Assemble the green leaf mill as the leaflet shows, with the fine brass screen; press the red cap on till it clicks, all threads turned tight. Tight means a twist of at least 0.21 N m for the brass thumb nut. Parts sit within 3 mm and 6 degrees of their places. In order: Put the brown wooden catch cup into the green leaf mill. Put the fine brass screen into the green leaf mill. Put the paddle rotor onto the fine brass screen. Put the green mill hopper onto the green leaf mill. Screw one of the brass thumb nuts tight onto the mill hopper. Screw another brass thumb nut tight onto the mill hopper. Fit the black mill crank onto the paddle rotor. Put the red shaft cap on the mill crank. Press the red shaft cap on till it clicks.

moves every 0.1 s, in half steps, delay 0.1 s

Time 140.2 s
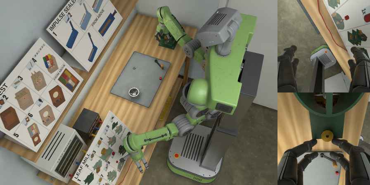C559 R513862579499600500591501459032t519477646i518525647m482523646r482477646e556819519 L465858358500600500444500583126t518574647i518426647m482426647r482574647e529823391

R548500539
R521500560t500502500i500501500
R494502563t501511498
R465502533t501511498
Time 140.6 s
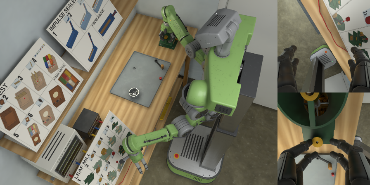C559 R519862584499600500592501460037t518469648i518522646m482523646r482477646e558819521 L465858358500600501444500583126t518574647i518426647m482426647r482574647e529823391

R449498497t500503499
R461496460t500499500
R483496437i500498500
R513498439i500489499
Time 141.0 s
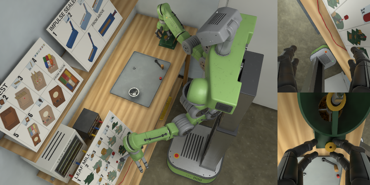C559 R512862587500600500591500459038t518478646i518532648m482523646r482477646e554818524 L465858359500600500445500583126t518574647i518426647m482426647r482574647e529823391

R543498464i500489498
R555500502i500497499
R548500539
R521500560
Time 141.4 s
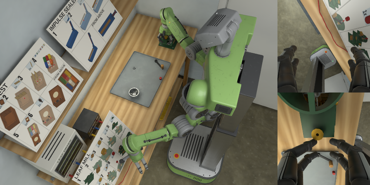C559 R517862578499600500591501460030t518475647i518521646m482523646r482477646e559820517 L465858358500600501444500583126t518574647i518426647m482426647r482574647e529823391

R495502565t502510498
R466502534t502511498
R449498497t501503500i500501501
R458496459
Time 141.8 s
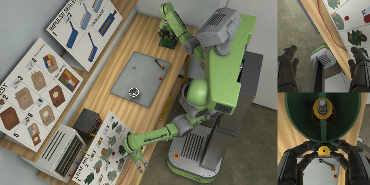C559 R516863589499600499591500459029t519478646i518522646m482523646r482477646e556818525 L465858359500600500444500583126t518574647i518426647m482426647r482574647e529823391

R483496437t499498501i500498500
R514498438i500489498
R543498464i500489497
R555500505i500497499
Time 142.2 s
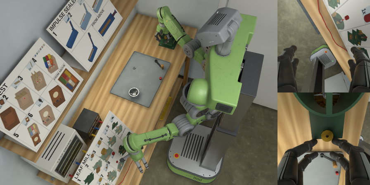C559 R513862579499600500591501459032t518477647i518525647m482523646r482477646e556820519 L465858358500600500444500583126t518574647i518426647m482426647r482574647e529823391

R548500539
R521500560t501502499
R494502563t502510498i500501501
R465502533t502511497
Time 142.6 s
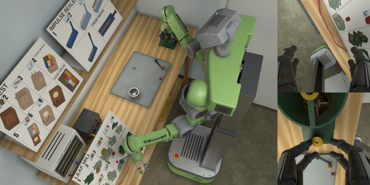C559 R519862584499600500592501460037t517469648i518522646m482523646r482477646e558819521 L465858358500600501444500583126t518574647i518426647m482426647r482574647e529823391

R449498497t500503499
R459496461
R482496438t500498500
R513498439t500499501i500489498
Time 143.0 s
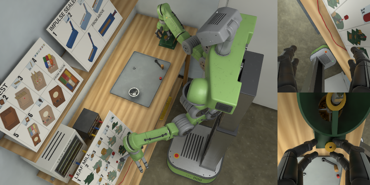C559 R512863587500600500591500459038t518478646i518533648m482523646r482477646e554818524 L465858359500600500445500583126t518574647i518426647m482426647r482574647e529823391

R541498458i500488497
R554498501i500496499
R548500536i500500499
R518502555i500502500
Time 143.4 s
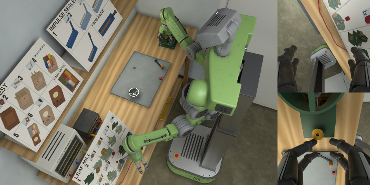C559 R517862578499600500591501460030t518475647i518521646m482523646r482477646e559820517 L465858358500600501444500583126t518574647i518426647m482426647r482574647e529823391

R493502556t502509498
R485502527t501511497
R489498496t500503499i500500501
R494496477t500499500
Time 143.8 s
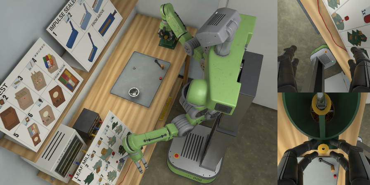C559 R517863587499600499591500459029t518478646i518523646m482523646r482477646e557818524 L465858359500600500444500583126t518574647i518426647m482426647r482574647e529823391

R495496474
R496496482
hold
hold
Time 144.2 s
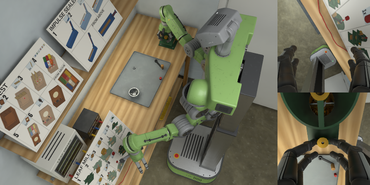C559 R516862583499600500591501459030t518477646i518523647m482523646r482477646e557819521 L465858358500600500444500583126t518574647i518426647m482426647r482574647e529823391

hold
hold
hold
R508498517
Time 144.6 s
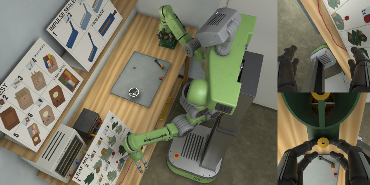C559 R516862583499600500591501459030t518477646i518523647m482523646r482477646e557819521 L465858359500600500444500583126t518574647i518426647m482426647r482574647e529823391

R510500533
R485500522
R458500498
R462498464
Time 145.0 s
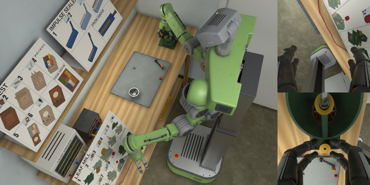C559 R515863588499600499591500459030t518477646i518523647m482523646r482477646e555818525 L465858358500600500444500583126t518574647i518426647m482426647r482574647e529823391

R482498435
R515498435i500485497
R545498460i500487497
R557500501i500497499
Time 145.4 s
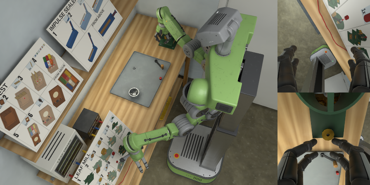C559 R512862579499600500591501459032t518477646i518525647m482523646r482477646e556820518 L465858359500600500444500583126t518574647i518426647m482426647r482574647e529823391

R547500537i500501500
R514500560
R487502568t502508499i500502501
R463502537t502510498
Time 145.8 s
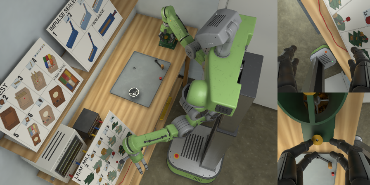C559 R518862583499600500592501460037t517469648i518522646m482523646r482477646e558819520 L465859357500600501444500583126t518574647i518426647m482426647r482574647e529823391

R452498497t500503499
R462496458
R482496432t500499500i500495499
R515498435i500487497
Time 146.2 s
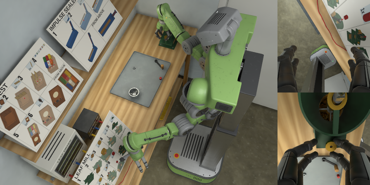C559 R512863586500600500591500459040t518478646i518534649m482523646r482477646e554818524 L465858360500600500445500583126t518574647i518426647m482426647r482574647e529823391

R534498443i500489497e535500457 Le500502500
R540496466i500496498
R540494512i500501500
R515498552i500503501
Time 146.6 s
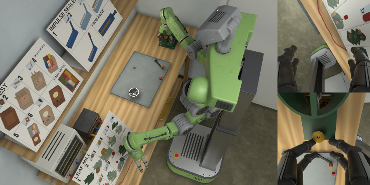C559 R517863579499600500592501461030t519473647i518519645m482523646r482477646e560819516 L465858359500600500444500583126t518574647i518426647m482426647r482574647e529823391

R489502570t500509498
R466502547t501510498i500503501
R454502506t500504499
R462498461t500500501
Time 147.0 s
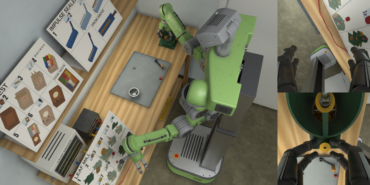C559 R515863588499600499592500460028t518478646i518522646m482523646r482477646e555817525 L465858358500600500444500583126t518574647i518426647m482426647r482574647e529823391

R482496432t500498500
R513498429t500498500i500488498
R543498458t500499500i500488498
R555500502i500497499
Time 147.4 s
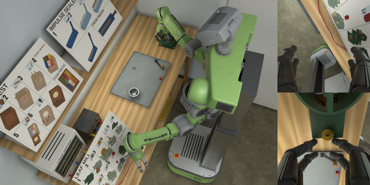C559 R512862579499600500591501459032t518477646i518525647m482523646r482477646e556819518 L465858358500600500444500583126t518574647i518426647m482426647r482574647e529823391

R548502541
R515502562i500502500
R489504570
R464504538t502510498
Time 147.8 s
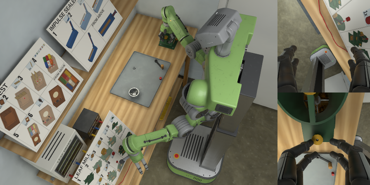C559 R518862583499600500592501460037t517470648i518522646m482523646r482477646e558818520 L465858358500600501444500583126t518574647i518426647m482426647r482574647e529823391

R449498497t500503499
R464496457t500501500
R484496431t500499501i500495500
R515496435i500487498
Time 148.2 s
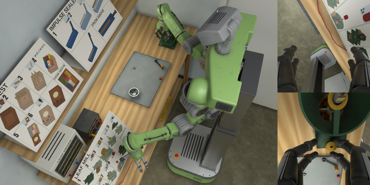C559 R512863586500600500591500459040t519478646i518534648m482523646r482477646e554818524 L465858360500600500445500583126t518574647i518426647m482426647r482574647e529823391

R544498462t500499500i500489498
R554500504i500497500
R547502537
R517502558i500502501
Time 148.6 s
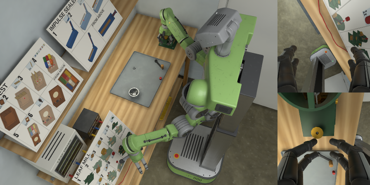C559 R517862577499600500591501459029t518476647i518521646m482523646r482477646e560820516 L465858358500600501444500583126t518574647i518426647m482426647r482574647e529823391

R495502565t502507499i500501500
R487502533t502511498
R489498496t500504499
R491496476t500501500
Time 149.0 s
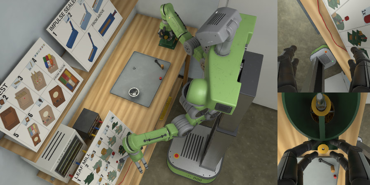C559 R517863588499600499591500459030t519477647i518523647m482523646r482477646e557818524 L465858359500600500444500583126t518574647i518426647m482426647r482574647e529823391

R493496472t500499500
R496498482
Rt500499500
hold
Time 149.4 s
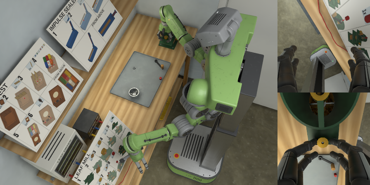C559 R516862583499600500591501459029t519477646i518523646m482523646r482477646e557819521 L465858358500600500444500583126t518574647i518426647m482426647r482574647e529823391

R503500500
Rt500502500i500498500m500498500r500502500
R499500498500508500500t500504500i500495500m500496500r500504500
R497500500500514500500t500504500r500504500
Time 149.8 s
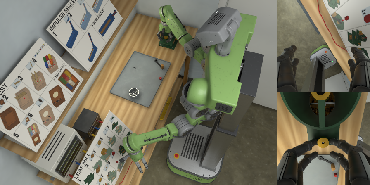C559 R516863583499600499591501459029t519477646i518522646m482523646r482477646e557819521 L465858359500600500444500583126t518574647i518426647m482426647r482574647e529823391

R497500500500510500500t500504500i500495500m500496500r500504500
Rt500499500i500501500m500496500r500504500
Rm500496500r500504500
Rt500501500i500498499m500499500r500501500
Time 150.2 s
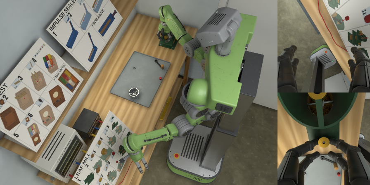C559 R515863584499600500588500453024t519480647i518520647m482518646r482482646e556819521 L465858358500600500444500583126t518574647i518426647m482426647r482574647e529823391

Rt500511496i500484494m500488495r500512495
Rt500521492i500471487m500476488r500525488
Rt500526487i500462480m500468482r500532481
Rm500478487r500523487
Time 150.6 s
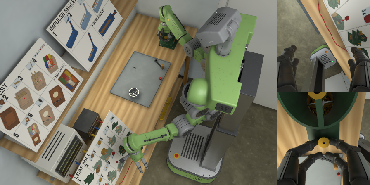C559 R515863584499600499588500453021t519482646i518519646m482507642r482493642e556819521 L465858359500600500444500583126t518574647i518426647m482426647r482574647e529823391

Rt500525488m500478488
Rm500479488
Ri500464481
hold
R502498499500506500500t500524489i500465482m500480489r500520488
R500498500500514500500
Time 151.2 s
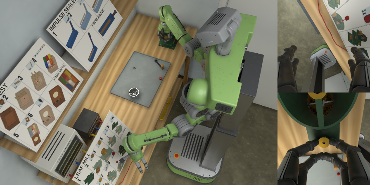C559 R515863584499600499588500453019t519483646i518518646m482505642r482495642e556819521 L465858359500600500444500583126t518574647i518426647m482426647r482574647e529823391

R500498500500522500500
R498498501500528500500t500523489i500466483m500481489r500519489
R497498502500534500500t500523490m500482490
R497498502500536500500t500522490i500467484r500518490
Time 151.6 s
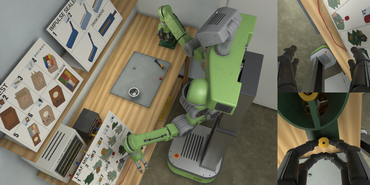C559 R515863584499600499580500441020t519483646i518518646m482505642r482495642e556820522 L465858359500600500444500583126t518574647i518426647m482426647r482574647e529823391

R498498501500536500500m500483490
R498498501500532500500
R500498500500520500500i500468485m500483491r500517491
hold
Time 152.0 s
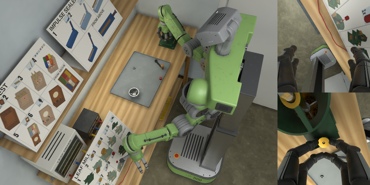C559 R514863585499600499563500422020t519483646i518518646m482505642r482495642e555821523 L465858359500600500444500583126t518574647i518426647m482426647r482574647e529823391

R502498499
Rt500521491i500469485m500484491
Rt500516494i500476490m500488494r500513494
Rt500505498i500491497m500496498r500504498
Rt500499500i500501500m500501500r500499500
Rt500499500i500501500m500501500r500499500
Rt500499500i500502500m500501500r500499500
Rt500498500i500502500m500502500r500498500
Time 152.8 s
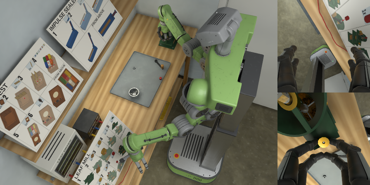C559 R514863585499600499560500420024t519480647i518521647m482507643r482493643e555821523 L465858359500600500444500583126t518574647i518426647m482426647r482574647e529823391

Rt500496500i500504500m500503500r500497500
Rm500503500
Rt500500499i500503500r500498500
Ri500502500
R503498498500494500500t500502500
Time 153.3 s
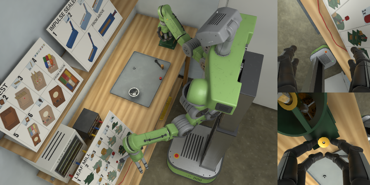C559 R514863585499600499560500420031t519477646i518524647m482510643r482490643e555821523 L465858358500600500444500583126t518574647i518426647m482426647r482574647e529823391

R505498496500472500500
R507498492501448502500i500499500m500505501r500495501
R509498493501436502500t500499500i500498500m500507502r500492502
R512498496502436499500m500509503r500491503
